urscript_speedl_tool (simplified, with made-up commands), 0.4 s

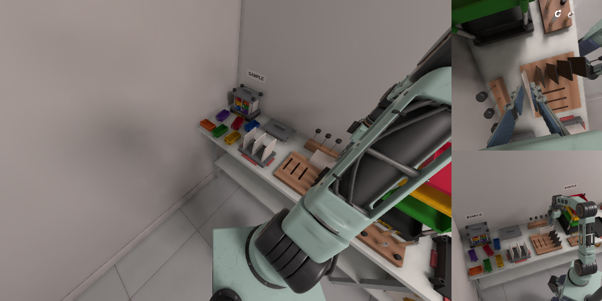R 498 521 382, 1 100 -1, -70 0 -71, 18. Base. Camera 647, 0 78 63, 100 0 0

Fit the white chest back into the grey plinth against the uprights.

speedl(in_tool([-0.001, 0.000, 0.068, 0.00, 0.00, 0.00]), a=5)
rq_move(221)
set_base([0.000, 0.000, 0.000])
